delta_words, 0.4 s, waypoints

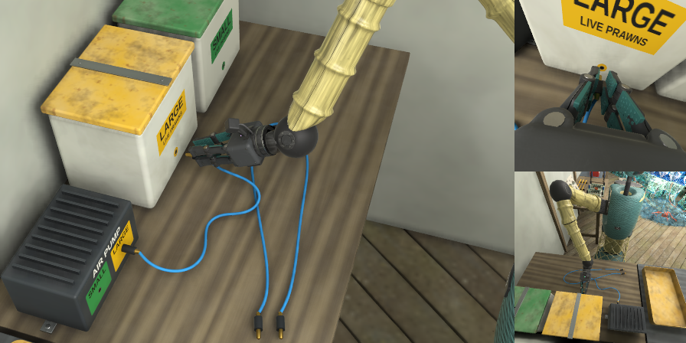R -117 1061 1022, -83 48 28, 32 0 95, 14. Base. Camera 1933, 0 74 67, 100 0 0

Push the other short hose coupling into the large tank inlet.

R left 17 up 1 away 6 tipaway 0 close 14 B500500500
